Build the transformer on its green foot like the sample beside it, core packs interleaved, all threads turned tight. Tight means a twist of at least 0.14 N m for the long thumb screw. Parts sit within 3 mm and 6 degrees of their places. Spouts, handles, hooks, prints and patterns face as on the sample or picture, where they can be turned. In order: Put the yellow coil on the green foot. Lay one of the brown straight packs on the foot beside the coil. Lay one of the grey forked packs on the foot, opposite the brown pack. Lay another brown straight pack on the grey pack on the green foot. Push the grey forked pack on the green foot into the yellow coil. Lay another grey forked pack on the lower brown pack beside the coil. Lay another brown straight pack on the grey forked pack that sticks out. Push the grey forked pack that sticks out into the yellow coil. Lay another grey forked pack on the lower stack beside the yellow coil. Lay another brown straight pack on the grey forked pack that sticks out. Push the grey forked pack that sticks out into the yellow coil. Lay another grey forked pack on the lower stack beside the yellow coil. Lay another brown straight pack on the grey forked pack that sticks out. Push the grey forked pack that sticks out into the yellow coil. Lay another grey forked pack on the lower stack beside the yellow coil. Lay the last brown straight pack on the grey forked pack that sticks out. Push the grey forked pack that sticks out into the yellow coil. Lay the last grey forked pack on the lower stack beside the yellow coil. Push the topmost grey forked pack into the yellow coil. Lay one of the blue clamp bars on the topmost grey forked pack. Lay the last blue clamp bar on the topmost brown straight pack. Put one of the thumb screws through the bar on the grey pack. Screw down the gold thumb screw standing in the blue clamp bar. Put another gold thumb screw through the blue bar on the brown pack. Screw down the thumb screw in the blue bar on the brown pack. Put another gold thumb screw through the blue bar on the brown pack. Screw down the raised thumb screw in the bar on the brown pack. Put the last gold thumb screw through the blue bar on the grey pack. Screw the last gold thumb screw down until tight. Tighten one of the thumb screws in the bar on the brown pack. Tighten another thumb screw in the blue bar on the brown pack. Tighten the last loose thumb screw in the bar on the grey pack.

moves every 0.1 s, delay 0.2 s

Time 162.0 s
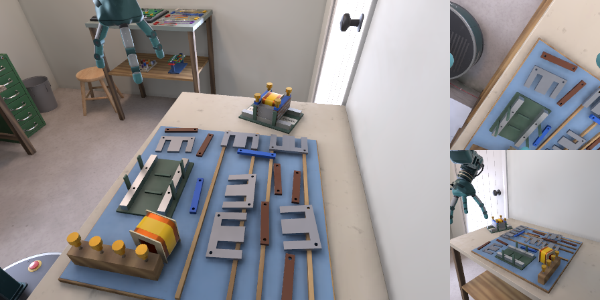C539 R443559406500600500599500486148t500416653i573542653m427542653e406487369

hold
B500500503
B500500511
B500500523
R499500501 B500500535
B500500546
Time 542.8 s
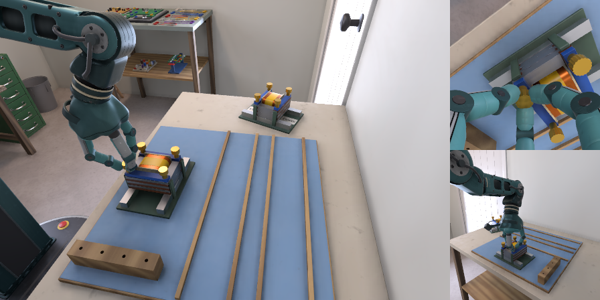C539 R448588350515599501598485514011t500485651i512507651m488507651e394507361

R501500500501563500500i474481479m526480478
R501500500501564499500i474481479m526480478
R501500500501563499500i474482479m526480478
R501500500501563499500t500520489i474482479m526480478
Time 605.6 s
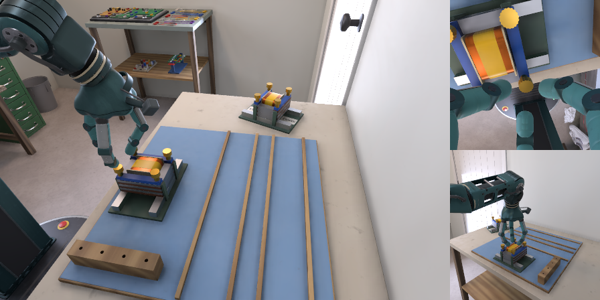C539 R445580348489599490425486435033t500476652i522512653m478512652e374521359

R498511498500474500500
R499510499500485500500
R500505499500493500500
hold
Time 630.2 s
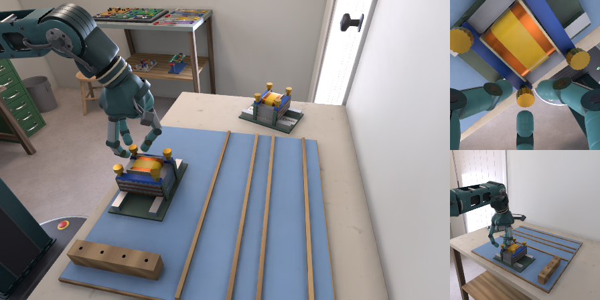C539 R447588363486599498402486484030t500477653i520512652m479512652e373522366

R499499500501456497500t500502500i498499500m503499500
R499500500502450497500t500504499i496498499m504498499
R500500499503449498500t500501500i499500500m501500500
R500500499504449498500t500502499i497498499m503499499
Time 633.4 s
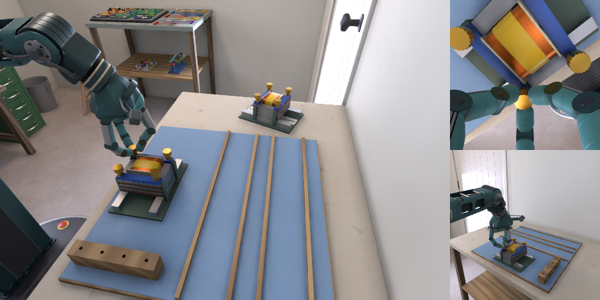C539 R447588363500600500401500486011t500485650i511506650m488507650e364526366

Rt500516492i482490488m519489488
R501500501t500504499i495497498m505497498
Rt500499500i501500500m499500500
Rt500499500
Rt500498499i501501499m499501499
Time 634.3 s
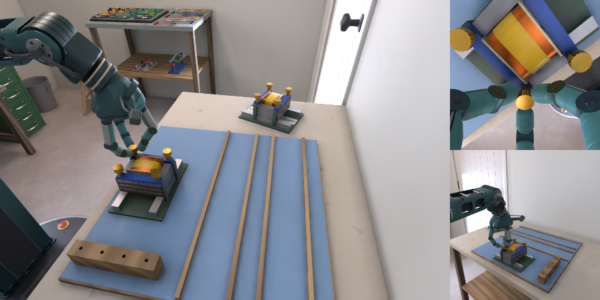C539 R447588363500600500401500486017t500482650i514508650m485508650e364526366

Ri506503502m495503502
hold
hold
Rt500499500
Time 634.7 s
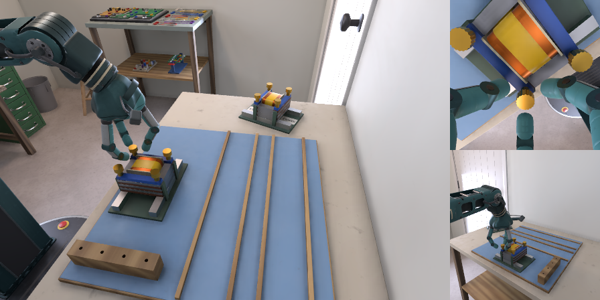C539 R447588363500600500401500486037t500473652i524514652m477514652e364526366

hold
hold
R499501500
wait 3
R500498500
R500495500t500502500i498499500m502499500
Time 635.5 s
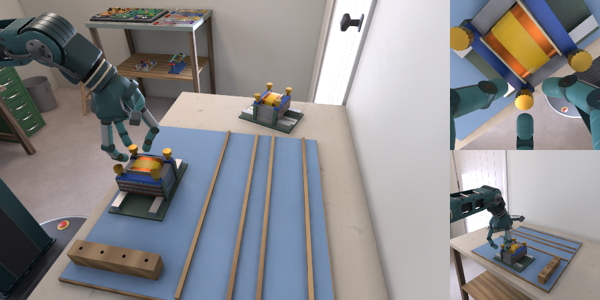C539 R447589363500600500401500486040t500472652i525514652m476514652e364526366

R500491500t500503499i496498499m503498499
R502487500500500499500t500512496i485492494m515492494
R513488499500500496500t500503500i497498500m502499500
R523493499500500493500t500507498i490494496m510494496
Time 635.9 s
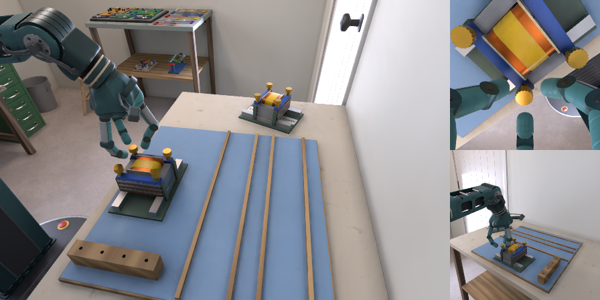C539 R447586363500600500401500486035t500474652i522513652m478513652e364526366

R526497499500500493500t500496502i505503503m495503503
R520499499500500495500
R512499500500500497500t500496502
hold
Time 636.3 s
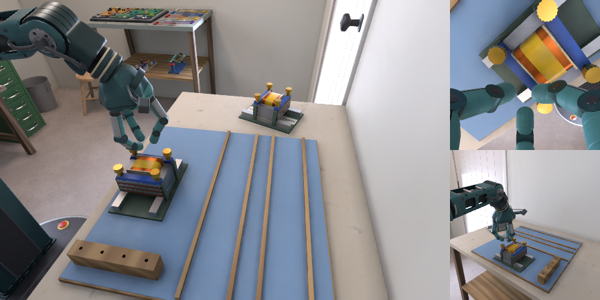C539 R455583363508600500401508486022t500479651i516509650m484509650e367525366

R500499500
hold
B501500499
R500500501 B510500499
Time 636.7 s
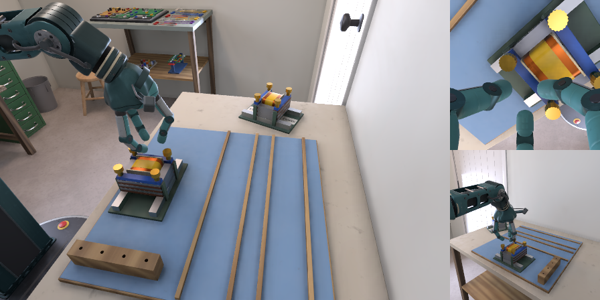C539 R457583363510600500401510486030t500476652i520512652m480512652e369524366

B524500500
B538500500
B541500501
B534500500
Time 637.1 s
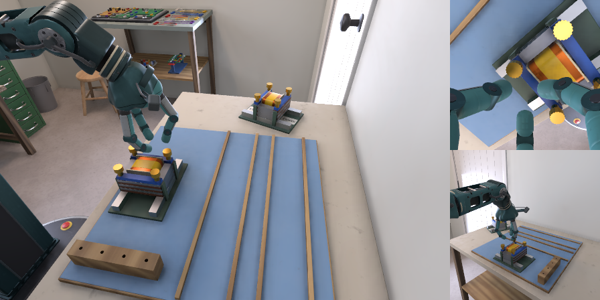C539 R462582361511599500401510486030t500476652i520512652m480512652e372524365

B517500500
hold
R491494502
hold
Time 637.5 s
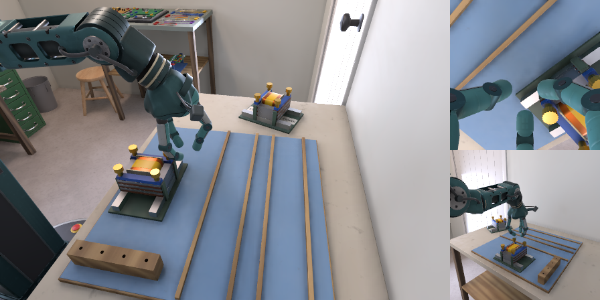C539 R477585358509600500401508487030t500476652i520512652m480512652e386524362

hold
R505504498500500500500
R506504498
hold
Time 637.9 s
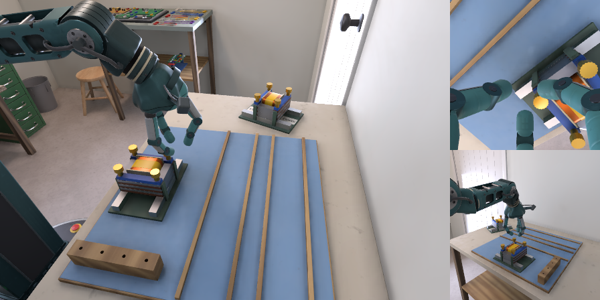C539 R473582359510599500401510486030t500476652i520512652m480512652e385524362

hold
hold
hold
R501499500500492500500
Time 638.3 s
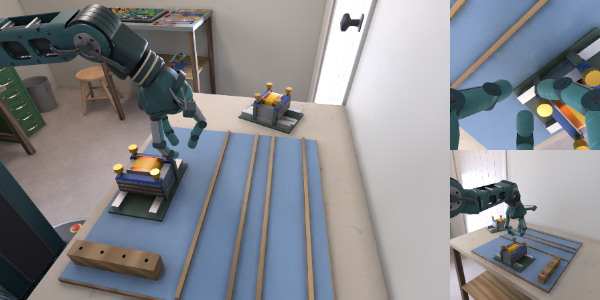C539 R474583358510599500401510486030t500476652i520512652m480512652e385524362

R502499499500482501500
R501497499500471501500
R498496500499462501500
R497496500499456501500
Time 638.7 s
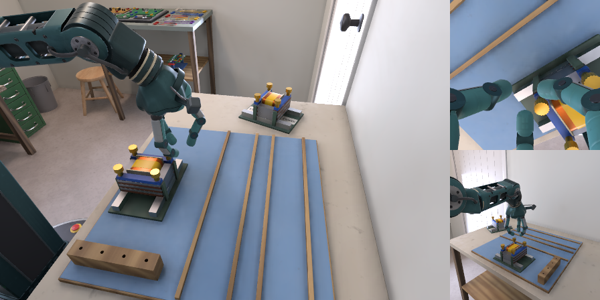C539 R474583358510600501405509470030t500476652i520512652m480512652e385524361

R499497499498454500500
R502498499498454499500
R503498500497454499500
R503498500496455498500
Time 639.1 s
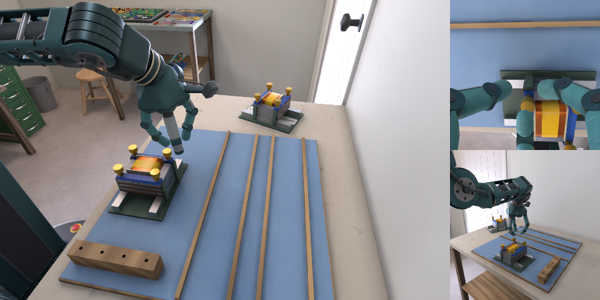C539 R473581358507600504440508421030t500476652i520512652m480512652e393520356

R502498500496455497500
R501498500496455496500
R501497500495455496500
R500498501493455496500
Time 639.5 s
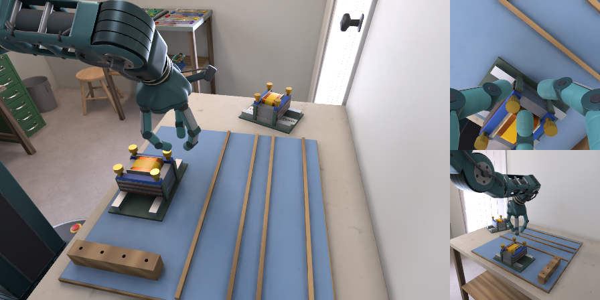C539 R474581358508600503500503400030t500476652i520512652m480512652e404512353

R498499501493455496500
R495499501493455496500
R494498501492455497500
R496498501492456497500
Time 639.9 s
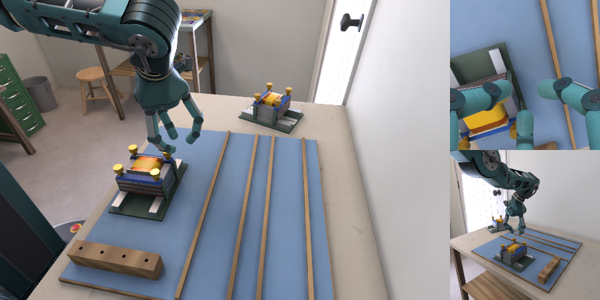C539 R474580358513599501560493420030t500476652i520512652m480512652e413504354

R498499501492456497500
R501499500492455498500
R502500500492455498500
R505499500493455498500
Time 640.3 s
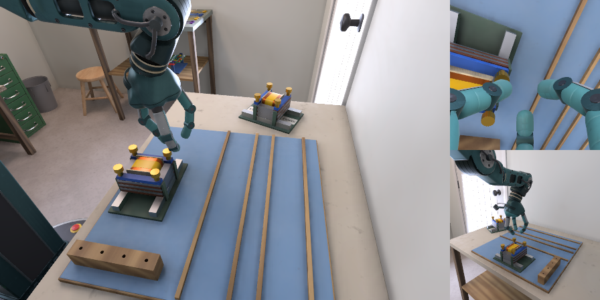C539 R472580359517598500595483473030t500476652i520512652m480512652e415502358

R503500501493455499500
R502499501493455500500
R498500500494455500500
R496500500495455501500
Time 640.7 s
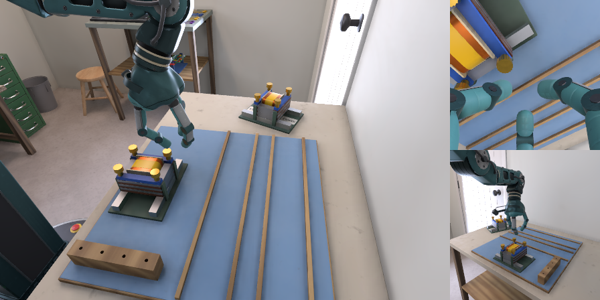C539 R474579359519598502591482537030t500476652i520512652m480512652e415503364

R495500500495455502500
R494500501496455503500
R493501500497455504500
R493501500498455504500
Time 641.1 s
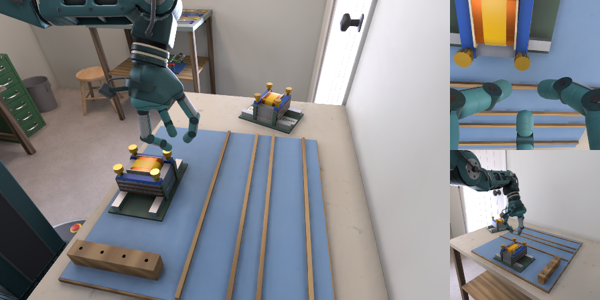C539 R472579359514599506550488585030t500476652i520512652m480512652e409509367

R493501500499455504500
R494501501500455505500
R494501501500455504500
R495502500501454503500
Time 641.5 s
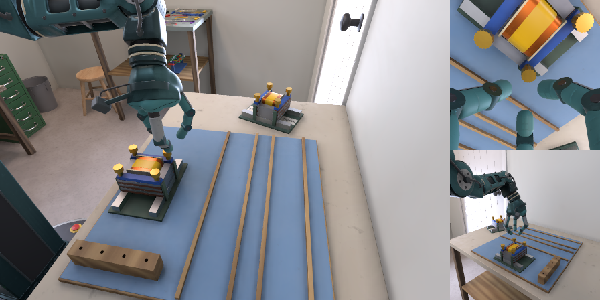C539 R469579359503599510490491599030t500476652i520512652m480512652e401516367

R496503500501454503500
R498504500501455502500
R498505500501458501500
R498507500501467501500
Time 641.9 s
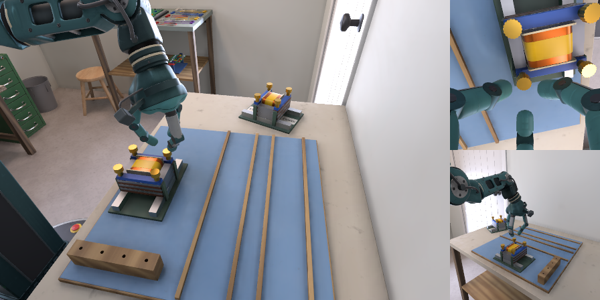C539 R467580359493599509438488578030t500476652i520512652m480512652e394520366

R499507500500477501500
R499505500500488500500
hold
hold
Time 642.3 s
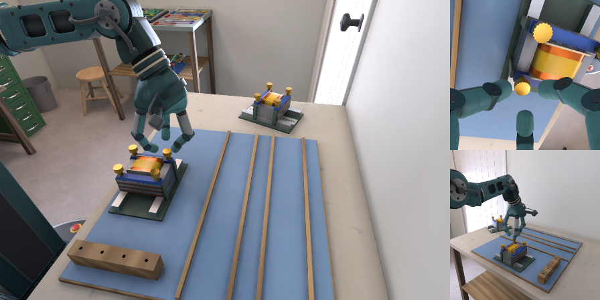C539 R467583359487599505409486540030t500476652i520512652m480512652e392521364

hold
R500504499t500501500i499499500m501499500
R501508499500500501500t500505498i494496497m506496497
R501510500t500501500i499499500m501499500
R501508500t500505498i494496497m506497497
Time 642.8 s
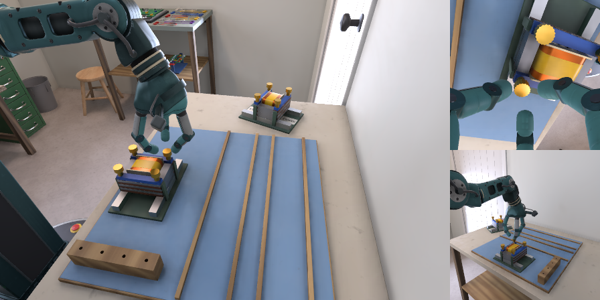C539 R466584359488599505408487537030t500476652i520512652m480512652e391521364

R500506500t500500501i502501501m498501501
R500504500t500502499i497498499m503498499
Rt500498501i503502502m497502502
Rt500502499i497498499m502499499
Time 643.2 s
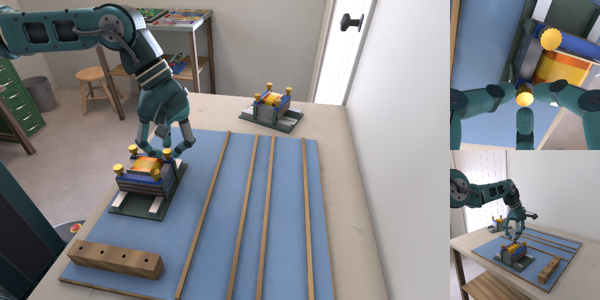C539 R467587359487599505408486536021t500480651i516509651m484509651e392521364

Rt500498501i502501501m498501501
Rt500503501i498499501m502499501
R500501500
Rt500504501i497498501m503498501
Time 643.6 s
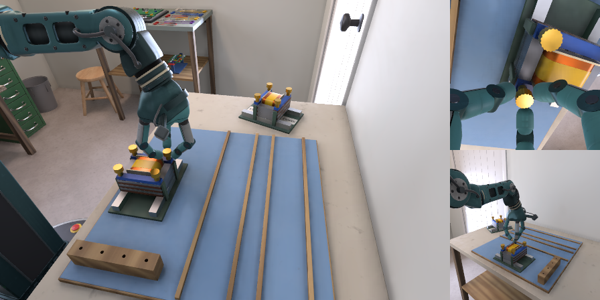C539 R467588359487599505408486536021t500480651i516509651m484509651e392521364

Rt500501500i499499500m501499500
Rt500505498i493496497m506496497
Rt500509496i489494494m511494494
Rt500511494i486492492m514492492
Rt500511495
hold
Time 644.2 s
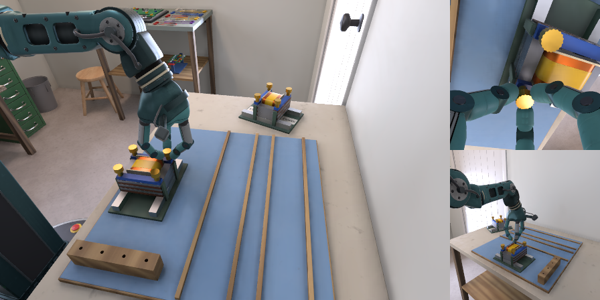C539 R467588359487599505408486536015t500484652i513508652m486508652e392521364

hold
R500499500
hold
R501498500
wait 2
R500498500500525500500
R500498500500549500500
R500499500500560500500
R499498500500561500500
R499498500500562500500
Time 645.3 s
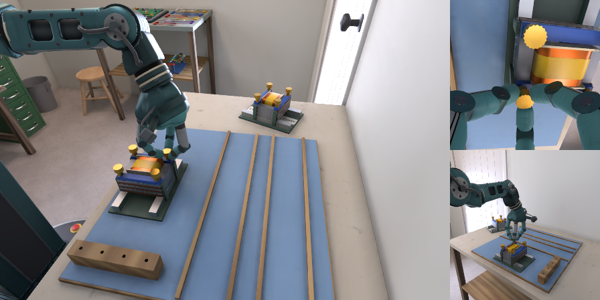C539 R467588359489599509425485564013t500485652i512507652m487507651e394520365

R499499500499561501500
R500498500499561501500
R499498501500561500500
R499498501500562500500
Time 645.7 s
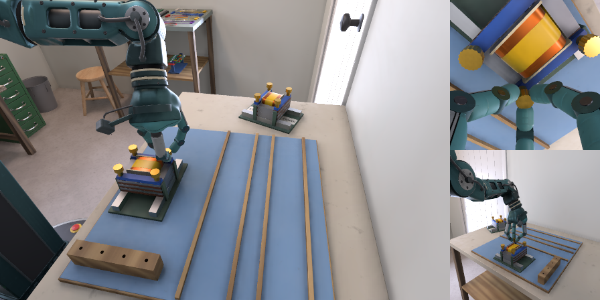C539 R467588359500599515500485599013t500485652i512507651m487507651e402515366

R500498501500562500500
R498499502501561501500
R499499503501561500500i484491490m510494494
R500499503501562500500
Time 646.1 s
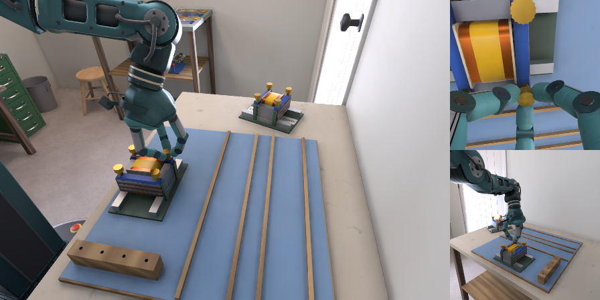C539 R467588359511599508576486564012t500486651i514508652m489506651e411507365

R500499503501562500500
R501499502501561500500
R501499502501561500500
R502499502500561499500
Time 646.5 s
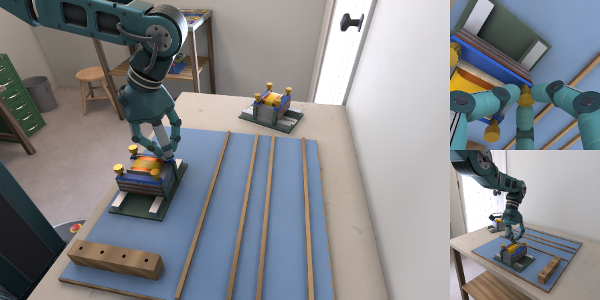C539 R466588359514599497598486483012t500486652i514508652m488507651e415503361

R502499501500561499500
R502499501500561499500
R502499501500562499500
R502499500500561499500
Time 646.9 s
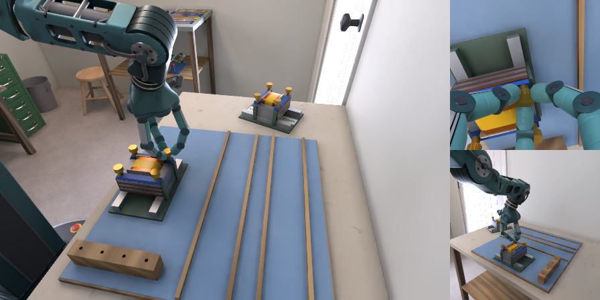C539 R466588359506599487551486415013t500485652i514508652m488507651e409509358

R502499499500561499500
R502499499500561499500t500509495i485491491m512495493
R501499499500561499500m512495493
R501499499500561500500m512495493
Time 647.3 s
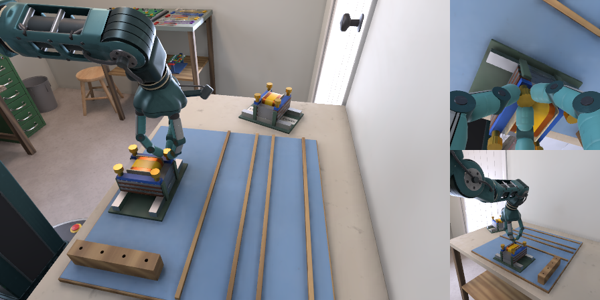C539 R467588359494599487467486407013t500486652i513508652m488507651e400516359

R501499499500559500500t500507497i489493494m510496495
R501499499499543499500t500503499i496498498m503499499
R500499501499525499500t500499500i501501500m501500500
R499499501500511500500i502501500m500500499
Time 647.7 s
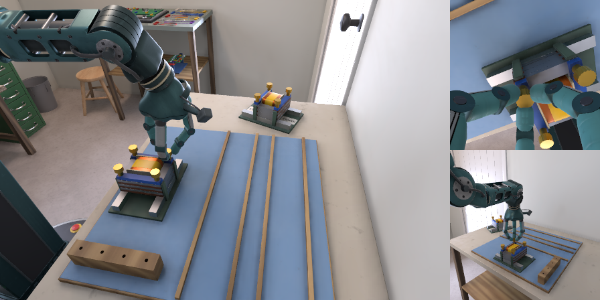C539 R467588359486599495408485463013t500485651i512507651m487508651e393520361

Rt500498500i502501500m500500499
Rt500498500i502501500m499501499
Rt500494500i505503500m495503500
Rt500494500i505503500
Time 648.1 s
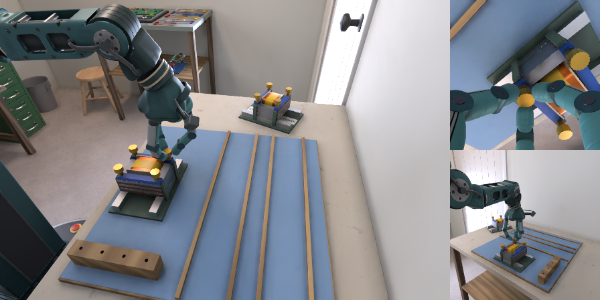C539 R467587359487599499402486486016t500484652i515509652m485509652e392521362

Rt500494501m495503501
R499501500
R499502500
Ri501501500
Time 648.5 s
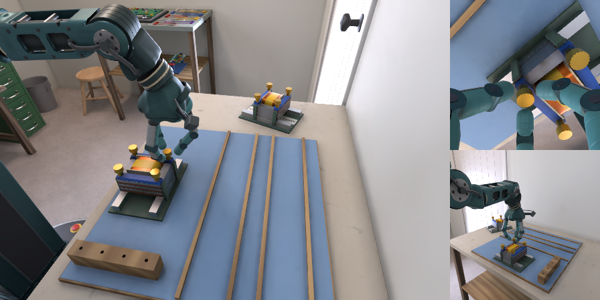C539 R467587359486599499402486485028t500478652i520511652m481511652e392521362

hold
hold
R500499500499495500500
R500499500500486499500
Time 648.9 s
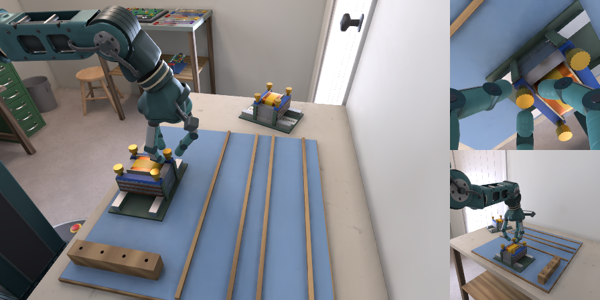C539 R467588359486599499402486485031t500476653i521512652m479512652e392521362

R500499500501469498500
R499499500502453497500t500503500i498499500m502499500
R499499499503445496500t500503499i498499499m503499499
R500500499504442496500t500507498i492496497m508495497
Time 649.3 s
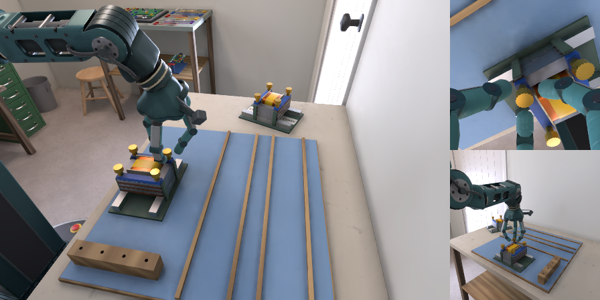C539 R467588359489599495411488457031t500476653i521512652m479512652e392521361

R500501499504442498500t500501500i501500500m500500501
R501501499504443498500t500503499i497498499m504498499
R501501499505447499500t500499501i502501502m499501502
R501502499505451500500t500503501i499499502m503498501
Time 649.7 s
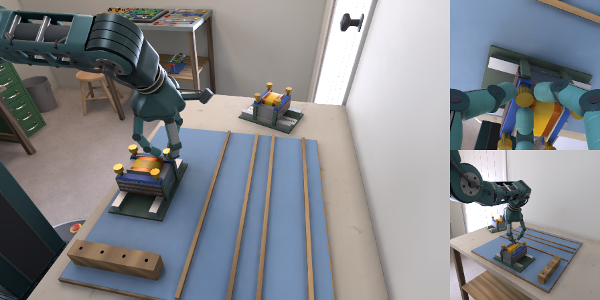C539 R466588359498600494470494405022t500481652i517510651m483510652e397518357

R500501500503463501500i499499502
R500500500501481501500t500504500i497498500m503499500
Rt500502499
R500501500500500500500t500506497i492495496m508496496
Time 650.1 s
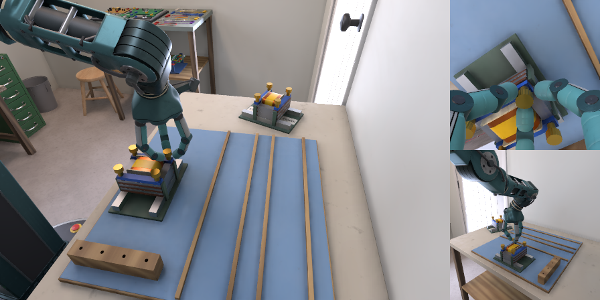C539 R467588359500600500530500405019t500483653i517510653m486508652e411506353

Rt500511495i487493493m513492493
Rt500507497i492496496m509495496
Rt500507497i492495496m509495495
Rt500508496i491495495m510494494
R501500500
Ri490494495
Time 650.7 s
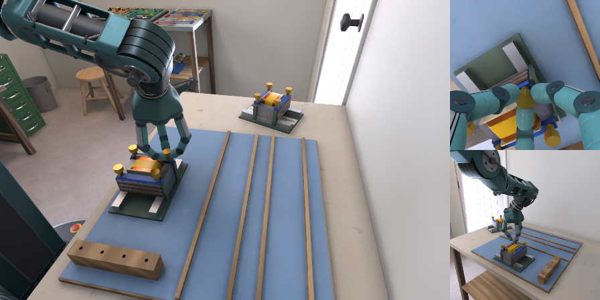C539 R467588359500600500531500405013t500485652i514508651m488507651e413504353

hold
hold
R501500500500512500500t500513493i484491490m517490489
R501500500500525500500t500519490i478487485m523486484
R501500499500536499500t500520488i476486483m525485482
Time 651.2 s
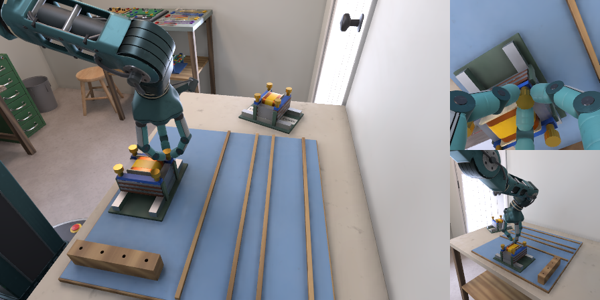C539 R467588359500600500531500405013t500485652i513508651m488507651e413504353

R501500500500543499500t500520488
R501500500500547499500t500522488i475486482m526485481
R501500500500548500500t500524486i473484479m528483478
R501500500500548500500
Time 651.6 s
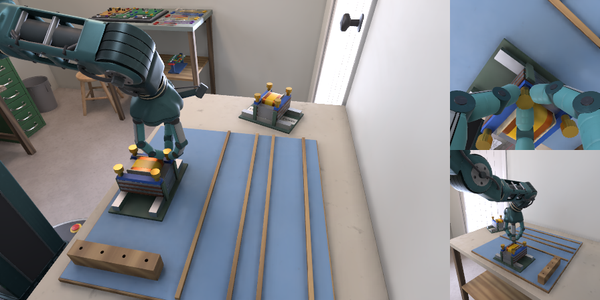C539 R467589359500600500486500401011t500486651i513507651m488507651e402514354

R501500499499548500500
R501500499499548499500
R501500500499547499500
R500500500500540499500
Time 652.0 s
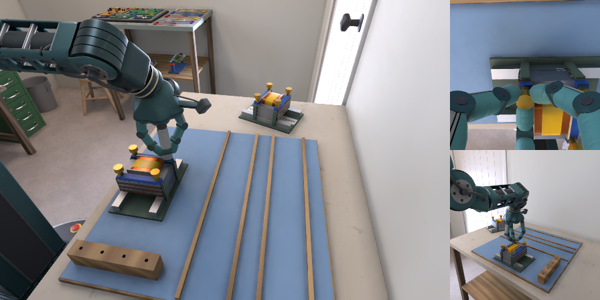C539 R467589359499600500427499432011t500486651i512507651m488507651e390522358

R500500500500530499500
R501500499500517500500
hold
hold
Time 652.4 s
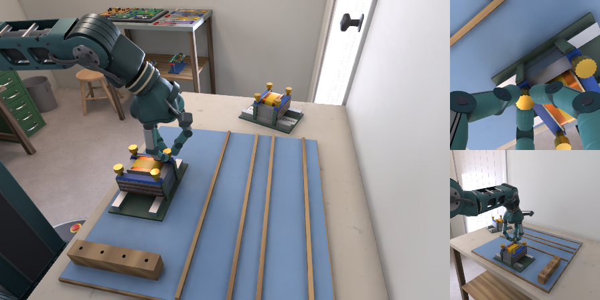C539 R467589359500600500402500480011t500486651i512507651m488507651e384525362

R500500500t500522486m530482476
Rt500517490i479488485m524486483
Rt500506497i492496496m509495496
Rt500499500i500500501m499500500
Rt500499500i501500500
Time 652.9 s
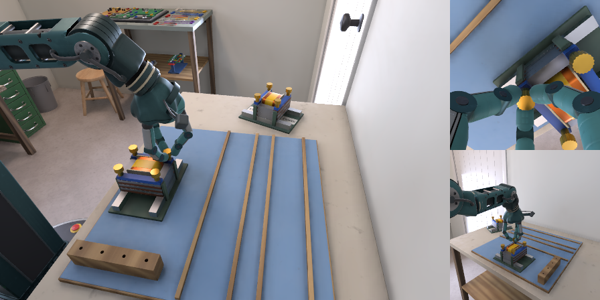C539 R467589359500600500401500486011t500487651i513507651m488507651e384525362

Rt500498500i501501500m499501500
Rt500498500i502501499m499501499
Rt500494500i505503500m496503500
Rt500489501i510506501m490506500
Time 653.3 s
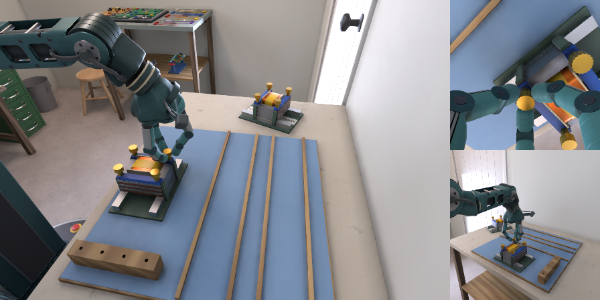C539 R467588359500600500401500486016t500484652i515508651m485509652e384525362

Rt500490501i508505501m491505501
Rt500493501
Rt500497500
Ri502501501
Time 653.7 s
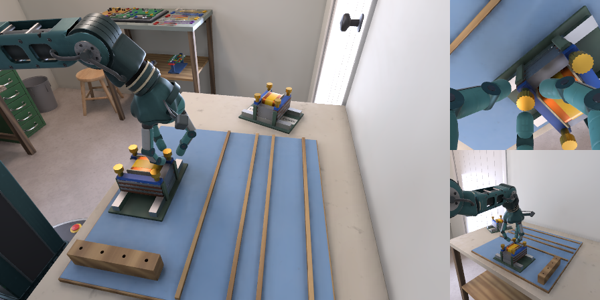C539 R467589359500600500401500486036t500474652i523513652m477513652e384525362

Ri502501501
Ri502501501
Ri502501501
Ri502501501
Ri502501501
R499500500500499500500t500502500i499499500m503499500
R499499500500494500500t500502499i497498499m503498499
R499499500500487500500t500506498i491495497m509495497
R499498500501478500500t500511496i486492494m514492494
